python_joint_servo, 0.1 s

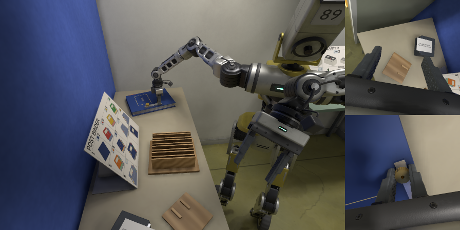R joints 74 134 -124 73 119 -52 -23, -97 -676 858, 0 0 -100, 78 62 0, 22. L joints 131 5 -114 85 98 -51 -94, 532 -83 1180, 60 -28 -75, -4 -95 32, 70. Torso joints 437. Base. Camera 863 -138 1540, -74 -34 -59, -40 92 -2
right.servo_j([1.287, 2.346, -2.157, 1.282, 2.080, -0.913, -0.407])
right.gripper.move(0.022)
left.servo_j([2.279, 0.088, -1.981, 1.485, 1.713, -0.893, -1.637])
left.gripper.move(0.070)
torso.move(0.437)
base.move(0.000, 0.000, 0.000)

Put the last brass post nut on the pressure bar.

right.servo_j([1.222, 2.306, -2.186, 1.271, 2.186, -0.867, 0.030])
right.gripper.move(0.000)
left.servo_j([2.277, 0.086, -1.981, 1.483, 1.713, -0.893, -1.637])
